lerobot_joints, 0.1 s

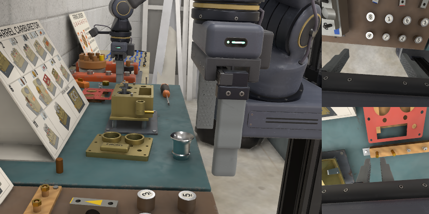R joints -9 38 -15 112 -21 31 18, 425 -215 866, 0 0 -100, -3 -100 0, 20. L joints 39 14 -23 93 -5 57 -59, 260 587 989, 0 0 -100, 0 -100 0, 110. Torso joints 543. Base. Camera 331 936 1128, -4 -95 -30, -100 3 5
{"right_j1.pos": -9.1, "right_j2.pos": 37.9, "right_j3.pos": -14.5, "right_j4.pos": 112.3, "right_j5.pos": -21.5, "right_j6.pos": 31.4, "right_j7.pos": 17.8, "right_grip.pos": 18, "left_j1.pos": 39.1, "left_j2.pos": 14.2, "left_j3.pos": -23.4, "left_j4.pos": 92.6, "left_j5.pos": -4.8, "left_j6.pos": 56.8, "left_j7.pos": -59.0, "left_grip.pos": 100, "t1.pos": 542.6, "forward.pos": 0.0, "left.pos": 0.0, "turn_left.pos": 0.0}

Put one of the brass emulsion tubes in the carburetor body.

{"right_j1.pos": -7.9, "right_j2.pos": 38.3, "right_j3.pos": -14.2, "right_j4.pos": 112.1, "right_j5.pos": -21.8, "right_j6.pos": 31.0, "right_j7.pos": 16.1, "right_grip.pos": 18, "left_j1.pos": 39.0, "left_j2.pos": 14.2, "left_j3.pos": -23.4, "left_j4.pos": 92.6, "left_j5.pos": -4.8, "left_j6.pos": 56.8, "left_j7.pos": -59.0, "left_grip.pos": 100, "t1.pos": 542.7, "forward.pos": 0.0, "left.pos": 0.1, "turn_left.pos": 0.0}
